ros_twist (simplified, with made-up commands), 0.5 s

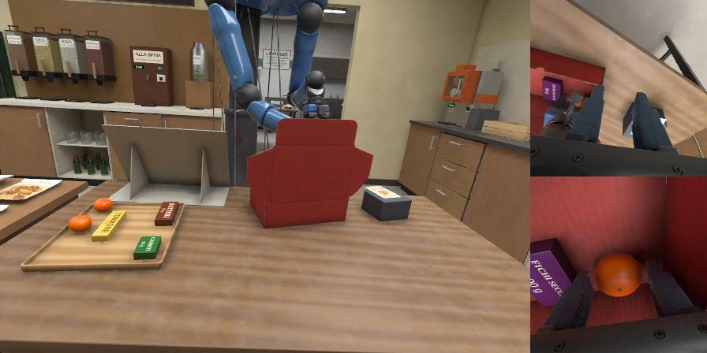R 516 -24 34, 30 -9 -95, 29 96 0, 64. L 305 121 238, 26 -4 -97, 17 98 0, 34. Base. Camera 1117 -684 424, -78 54 -32, 55 83 6

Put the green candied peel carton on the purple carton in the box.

right_twist: {linear: {x: -0.054, y: -0.040, z: 0.245}, angular: {x: -0.03, y: 0.09, z: -0.01}}
right_gripper: {position: 0.064}
left_twist: {linear: {x: 0.000, y: 0.000, z: 0.000}, angular: {x: 0.00, y: 0.00, z: 0.00}}
left_gripper: {position: 0.034}
cmd_vel: {linear: {x: 0.000, y: 0.000}, angular: {z: 0.000}}
